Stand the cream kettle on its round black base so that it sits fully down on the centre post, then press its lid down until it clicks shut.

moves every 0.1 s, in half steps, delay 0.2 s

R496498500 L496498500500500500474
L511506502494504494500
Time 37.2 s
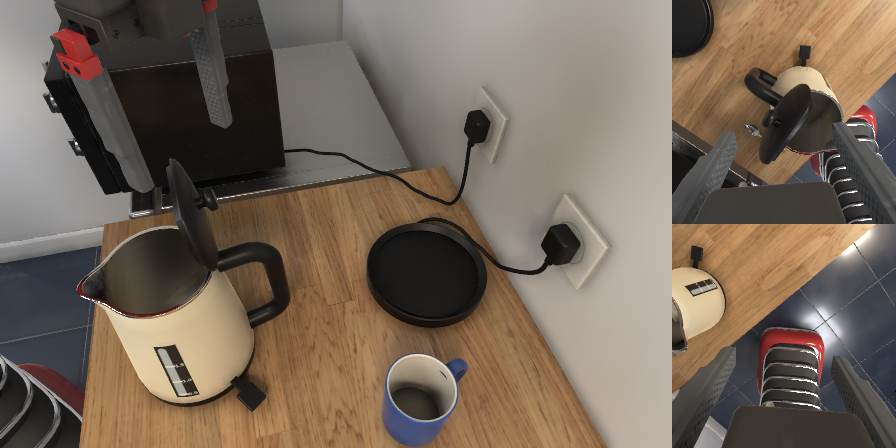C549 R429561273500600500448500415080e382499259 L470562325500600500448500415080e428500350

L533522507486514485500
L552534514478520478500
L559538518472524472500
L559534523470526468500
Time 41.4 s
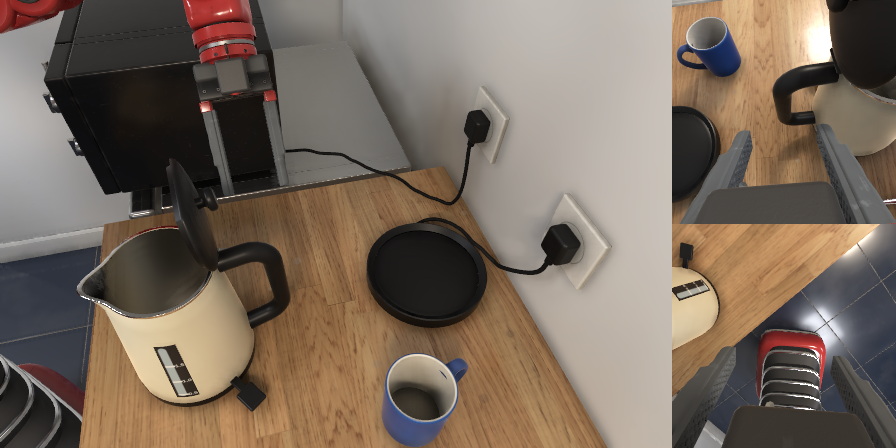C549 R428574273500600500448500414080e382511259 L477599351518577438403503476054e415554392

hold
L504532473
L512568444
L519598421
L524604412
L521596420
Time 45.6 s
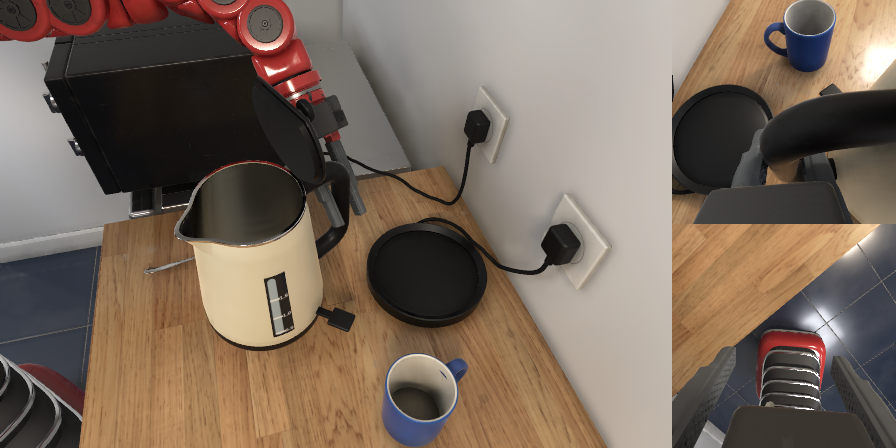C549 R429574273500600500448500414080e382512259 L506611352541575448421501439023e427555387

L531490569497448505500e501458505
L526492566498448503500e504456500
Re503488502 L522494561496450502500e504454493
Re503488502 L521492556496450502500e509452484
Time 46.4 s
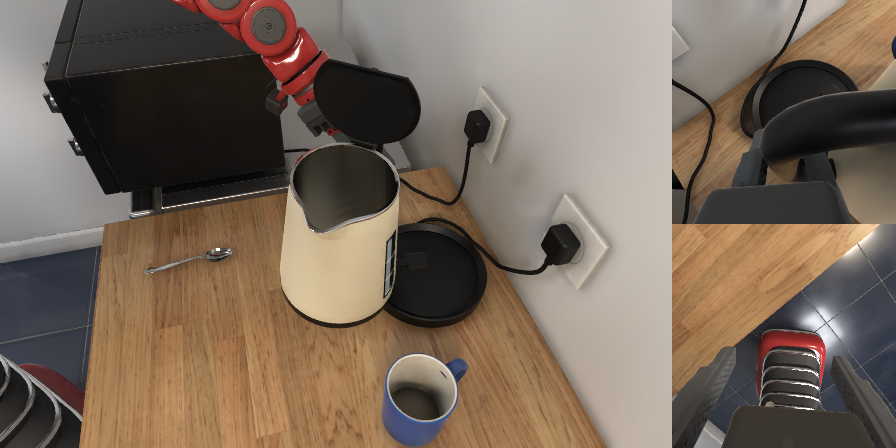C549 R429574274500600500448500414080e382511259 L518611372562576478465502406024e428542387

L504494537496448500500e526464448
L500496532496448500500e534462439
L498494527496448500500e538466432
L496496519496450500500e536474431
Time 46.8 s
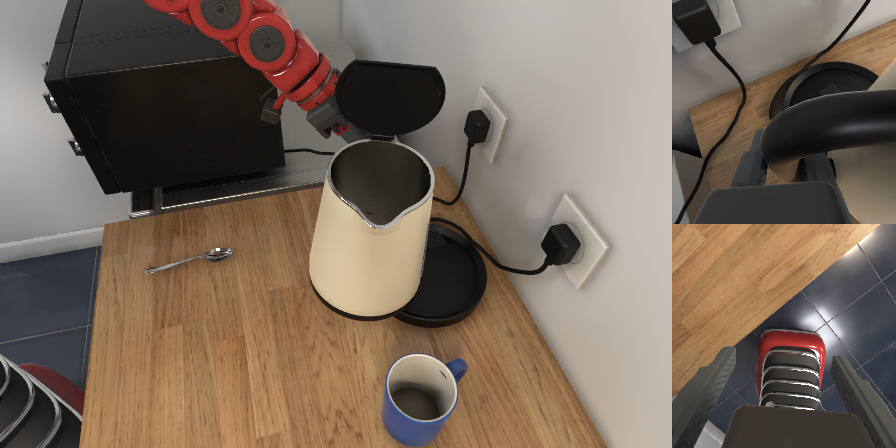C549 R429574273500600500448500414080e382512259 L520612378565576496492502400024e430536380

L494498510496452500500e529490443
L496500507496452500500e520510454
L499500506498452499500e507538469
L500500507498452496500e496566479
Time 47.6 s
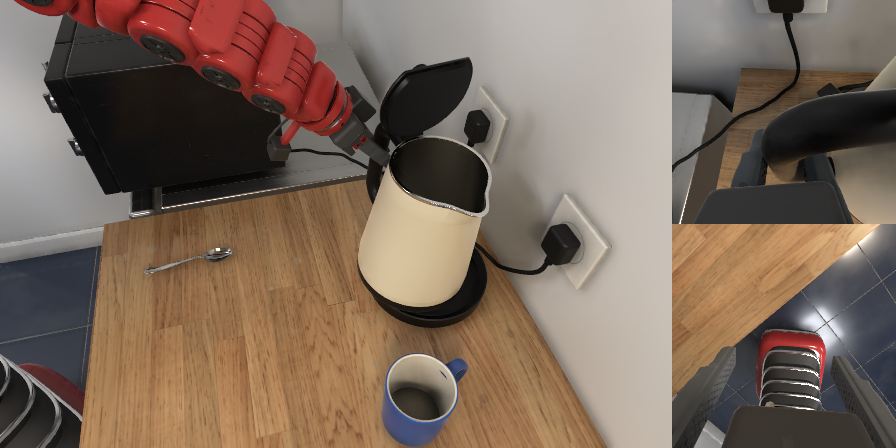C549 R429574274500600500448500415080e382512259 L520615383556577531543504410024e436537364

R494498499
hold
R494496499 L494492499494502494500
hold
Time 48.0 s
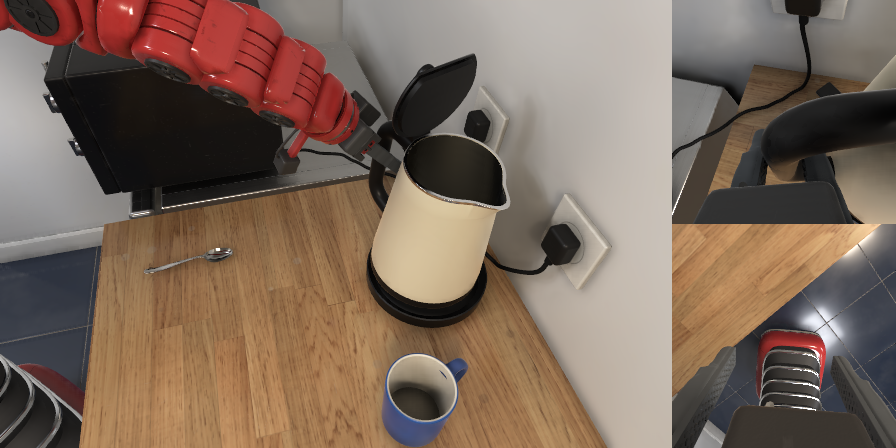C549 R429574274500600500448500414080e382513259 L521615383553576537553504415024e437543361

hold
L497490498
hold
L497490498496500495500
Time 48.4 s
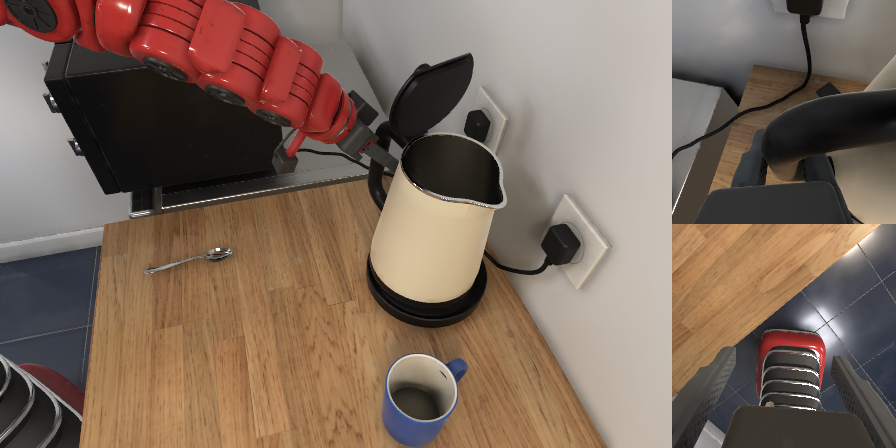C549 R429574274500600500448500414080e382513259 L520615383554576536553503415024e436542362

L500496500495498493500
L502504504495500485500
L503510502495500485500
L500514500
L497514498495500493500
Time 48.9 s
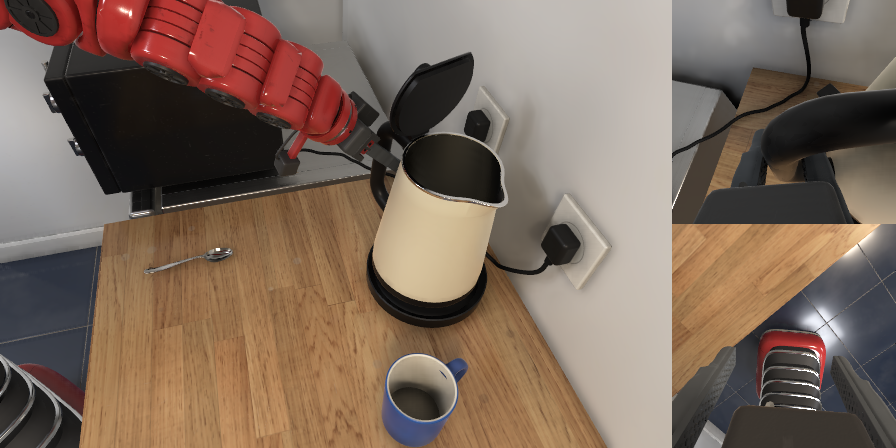C549 R429574273500600500448500414080e382513259 L521616384557574536553501415024e436544362

L496512495
L495510497
L497512498498500496531
L498508499
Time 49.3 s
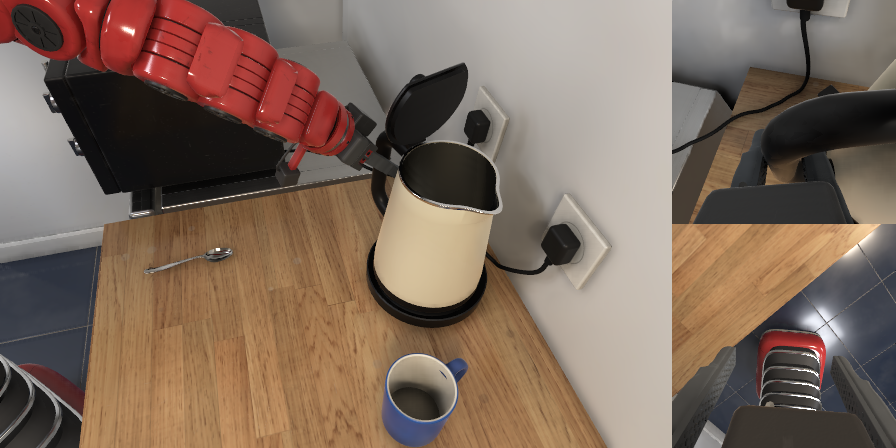C549 R429574273500600500448500414080e382513259 L522620384559573536553500415024e435548363

hold
hold
hold
L497500498500500500500
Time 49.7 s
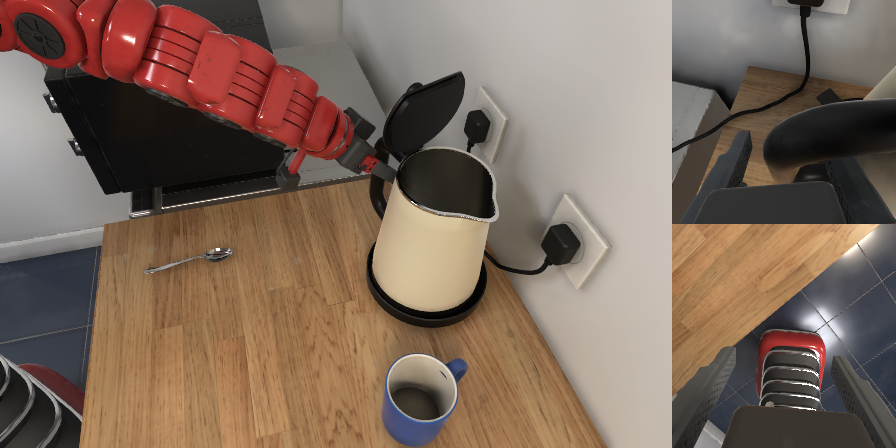C549 R428574273500600500448500414080e382512259 L522621384559572536553499415055e435550363

hold
L494496499
hold
hold
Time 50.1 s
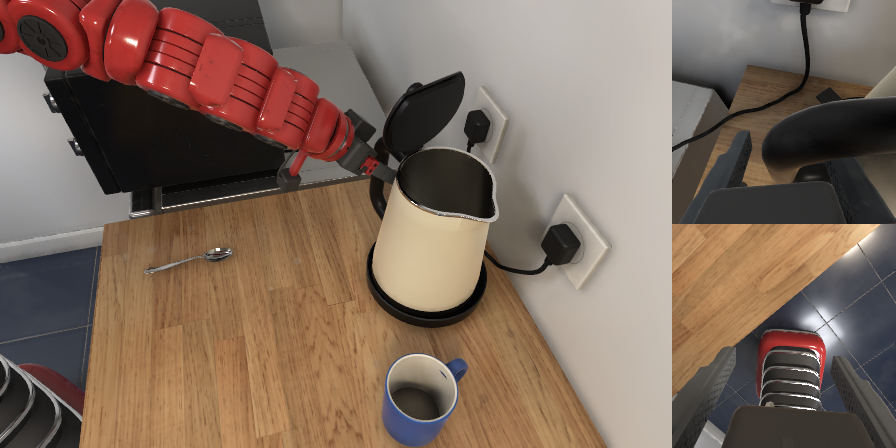C549 R429574273500600500448500414080e382512259 L522622384559572536553498415055e435551363

hold
L477470484e485478498
L456444472
L450438471e460448497
L460456481e465484505
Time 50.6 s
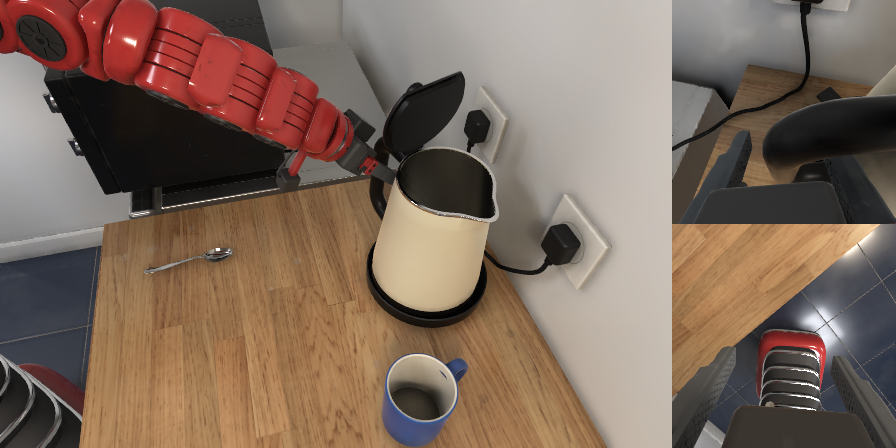C549 R429574273500600500448500414080e382512259 L521621383559572536553499415055e435551363

Re505498503 Le476522509
Re505498503 L489494496e483546509
Le487552506
Le489550498
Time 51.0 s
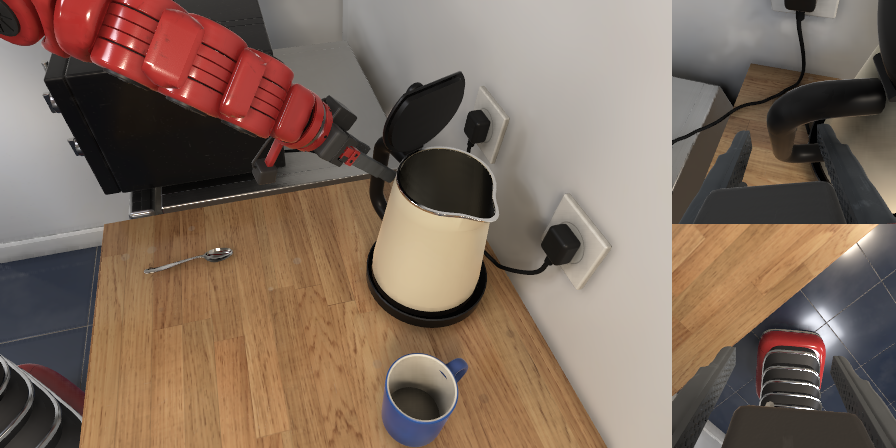C549 R428574273500600500448500415080e382511259 L515614379560572536553499415055e428546364

Le491552492
Le492550486
Le493552480
L500494500e496548475
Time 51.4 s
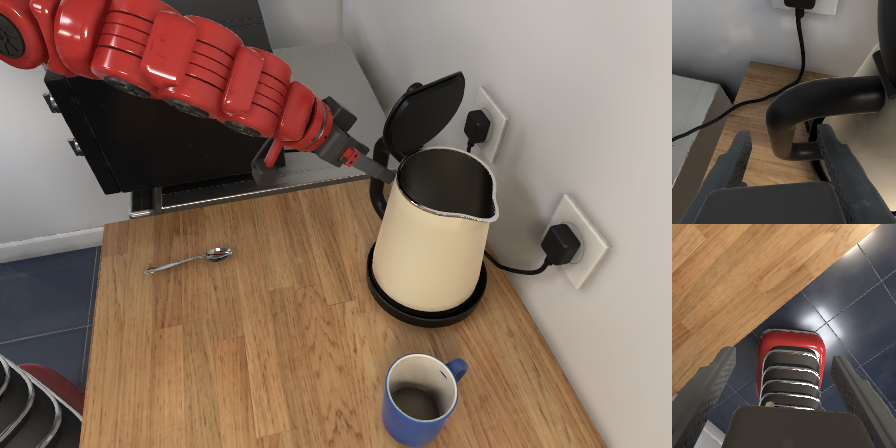C549 R429574274500600500448500414080e382512259 L515614379559572535553498415055e426553364

Le498546471
Le497540470
L496498500e501538470
R496498500 L495496501e502538469
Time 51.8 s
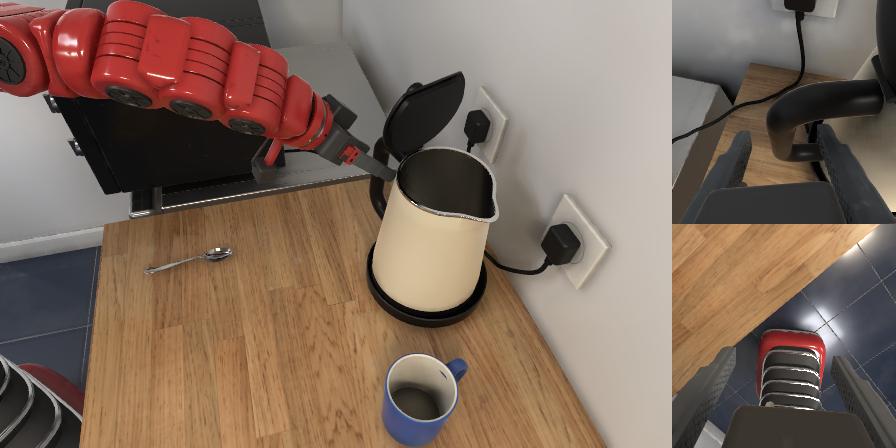C549 R429574273500600500448500414080e382512259 L515613379559572535553498415055e425560361

Le502536469
L487486495501500498460
L470452480501502498460e481514449
L458420469502504501460e477496436
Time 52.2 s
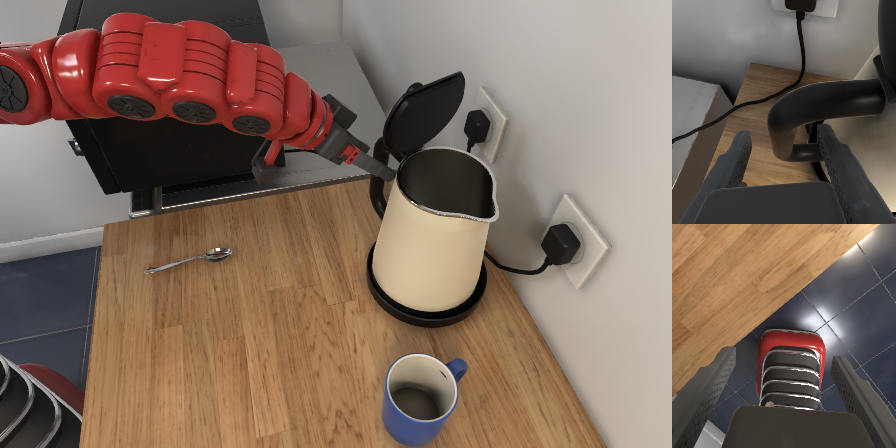C549 R428574273500600500448500414080e382512259 L515614380559572535553498415055e424566357

L465384465503512499460e487472444
L481372466502518501463e502450469
L499362469502526501500e516434496
L512362468502530501500
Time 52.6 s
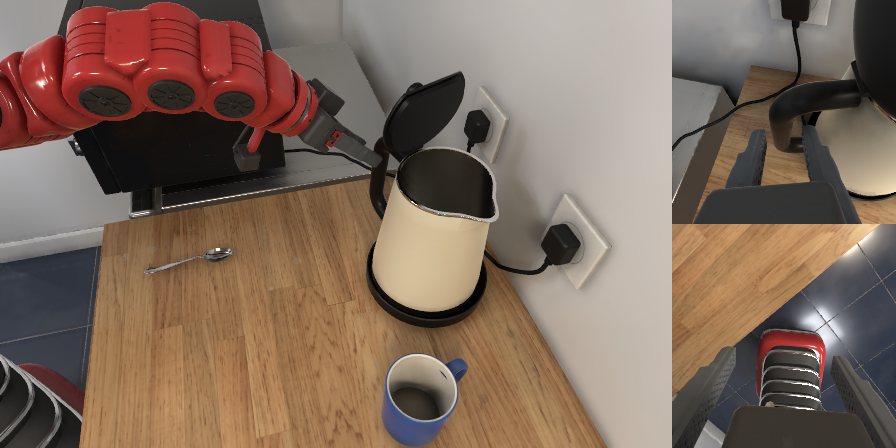C549 R429574274500600500448500414080e382512259 L511605376560572534551498414022e421567348

L523366460502534501500
L536386449503534499500
L548424445
L558464437
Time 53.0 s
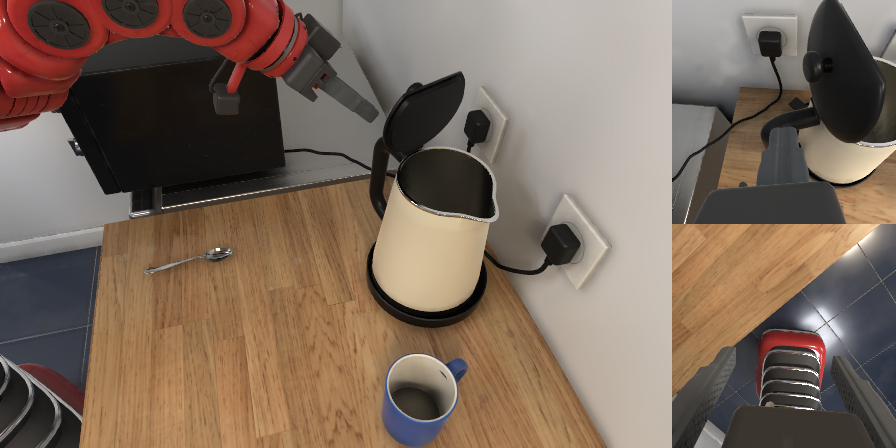C549 R429574274500600500448500414080e382512260 L512584371565572525537499407000e423557349

L565498424
L564526414
L560544412
L548556422498500499500
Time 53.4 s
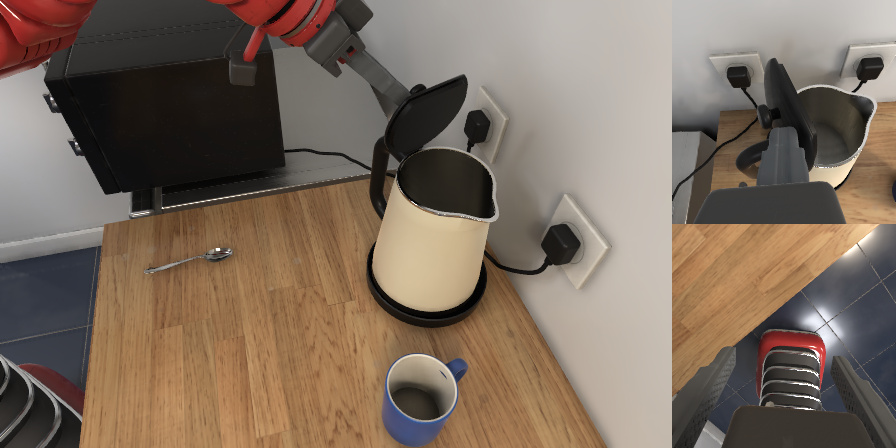C549 R428574273500600500448500415080e382512259 L521576362566572520528501404000e429546352

L537560436
L524558454
L514552469
L508544479
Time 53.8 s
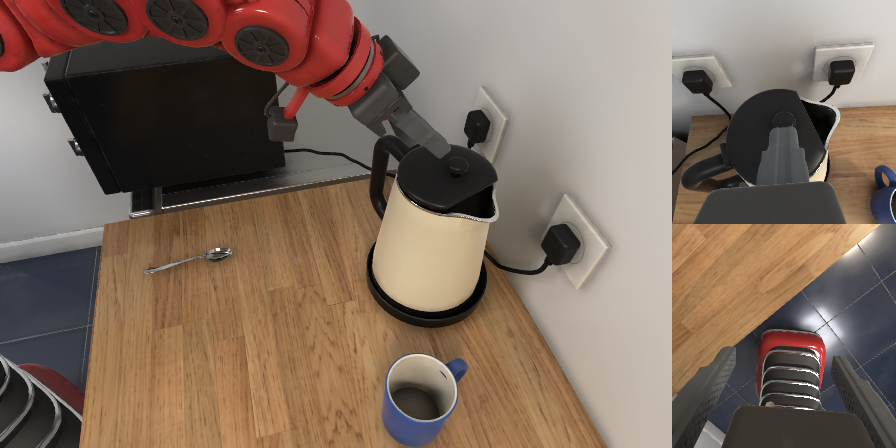C549 R429574273500600500448500414080e382512259 L530583350566572520528501404000e436542346

L504540486
L501532491
L500530493e505504491
L497526494
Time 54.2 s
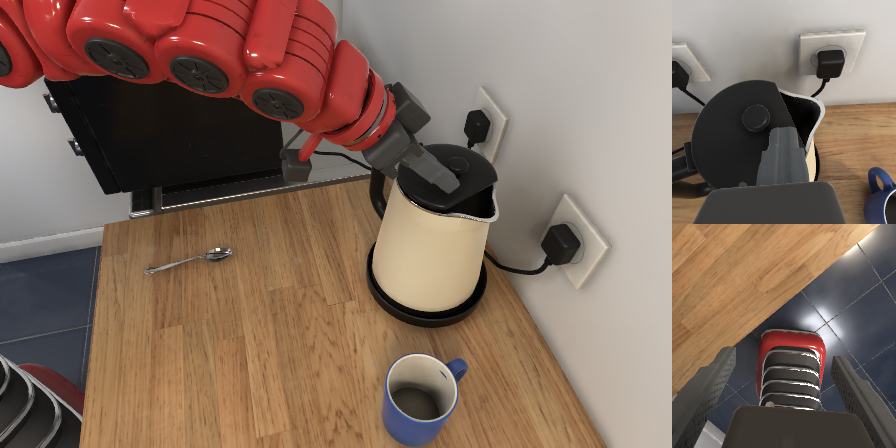C549 R429574274500600500448500414080e382512259 L532591346566572519528500404000e438544343

L496524495
L496524495
hold
hold
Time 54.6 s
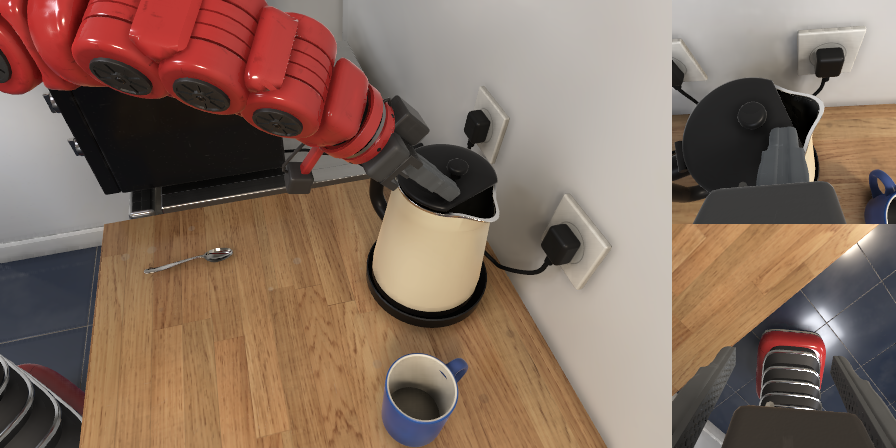C549 R428574274500600500448500414080e382512259 L533594345568571520528500404000e438545343

hold
L488482493
L478448490500500504540
L464414486498502503540
L450392487499500502540
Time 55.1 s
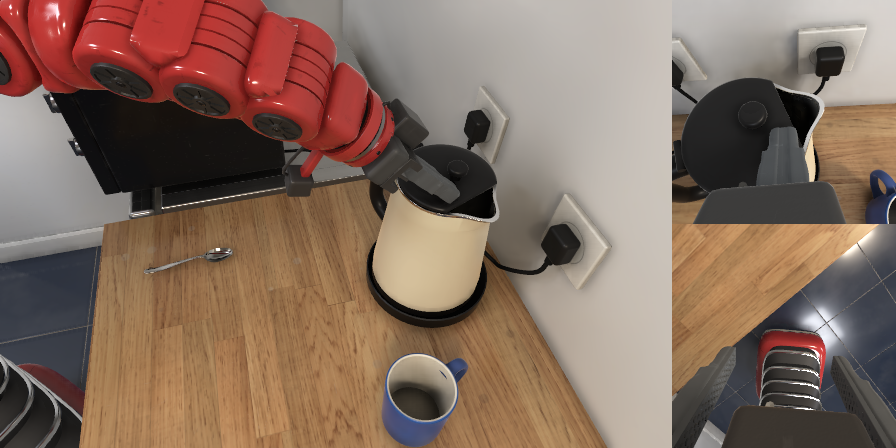C549 R428574273500600500448500414080e382512259 L533594345568571520528500404000e438545342

L436386486500500500540
L435394485500500500540
L451424488500500500540
L472458493501500503535
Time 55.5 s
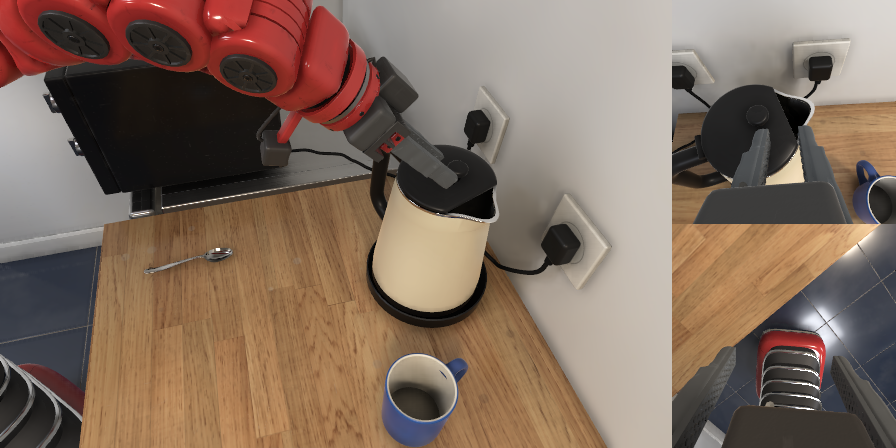C549 R429574273500600500448500415080e382512259 L527581343567572519527500404031e433542342

L488482497
hold
L494496499500500500500
hold
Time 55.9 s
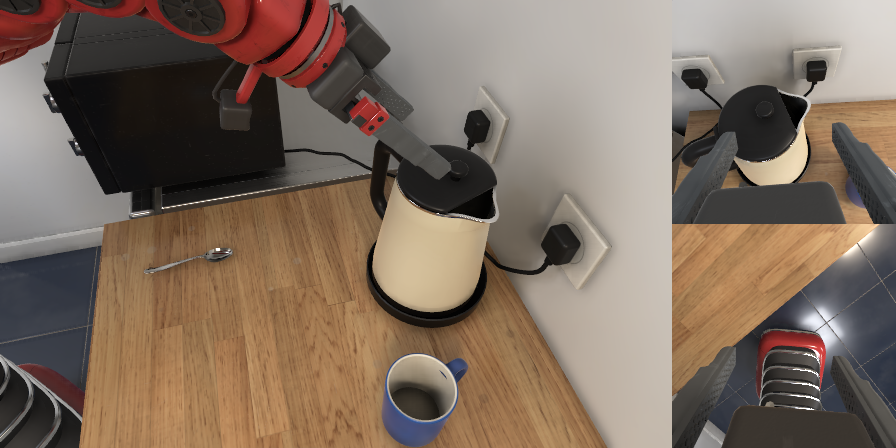C549 R429574273500600500448500414080e382512259 L522572341567572519527500404080e431540341

hold
hold
hold
hold
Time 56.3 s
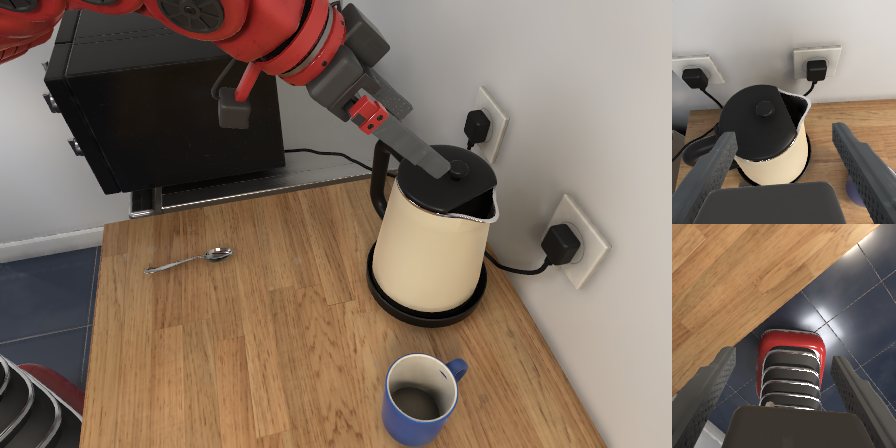C549 R429574274500600500448500414080e382512259 L521572341567572519527500404080e430540340

hold
hold
hold
hold
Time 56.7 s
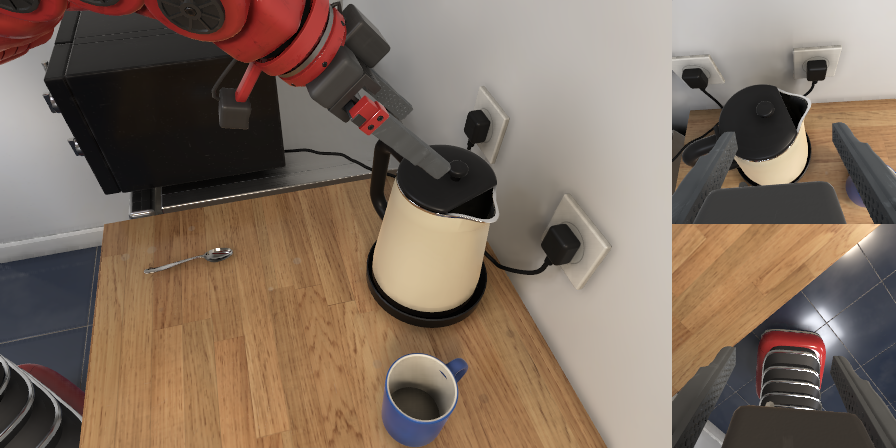C549 R429574274500600500448500414080e382512259 L521572341567572519527500404080e430540340

hold
hold
hold
hold
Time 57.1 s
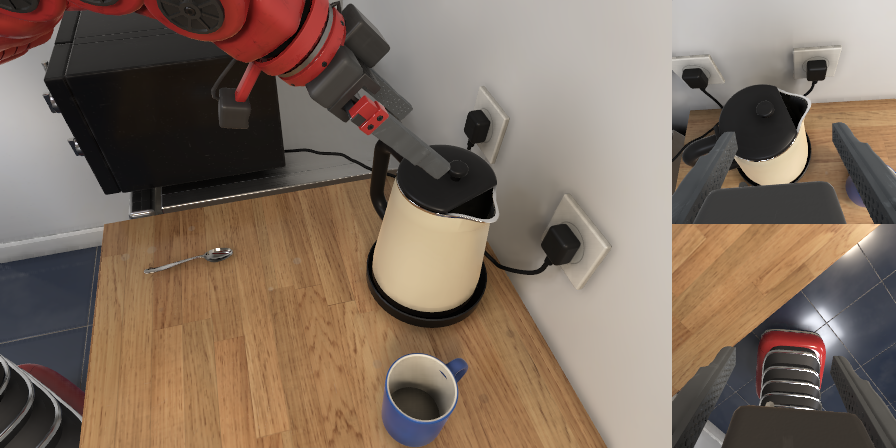C549 R429574274500600500448500414080e382512259 L521572341567572519527500404080e430540340

done
